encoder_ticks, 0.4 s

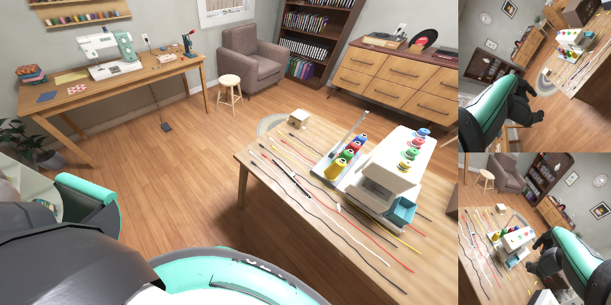R joints 84 117 -41 128 106 -76 19, 316 -400 547, 14 -1 -99, 99 0 14, 18, tips 15 24 124, 15 70 125, 7 43 74, -10 40 66, -21 39 59. L joints 115 75 -54 112 110 -96 -1, 351 269 638, 22 8 -97, -70 71 -9, 21, tips 15 -21 124, 16 -71 125, 6 -43 74, -10 -40 66, -21 -40 59. Torso joints 333. Base. Head 20 48. Camera 93 27 645, 59 23 -77, 34 -94 -2
3004,3375,1582,3501,3252,1180,2264,18,15,24,124,15,70,125,7,43,74,-10,40,66,-21,39,59,3351,2900,1429,3325,3297,958,2033,21,15,-21,124,16,-71,125,6,-43,74,-10,-40,66,-21,-40,59,333,0,0,2048,2276,2594

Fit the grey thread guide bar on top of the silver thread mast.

3004,3375,1581,3501,3252,1181,2264,18,15,24,124,15,69,125,7,43,74,-10,40,66,-21,40,58,3345,2820,1407,3301,3342,1003,1898,25,15,-19,124,15,-75,126,6,-43,75,-10,-40,67,-21,-40,59,333,0,0,2048,2276,2594
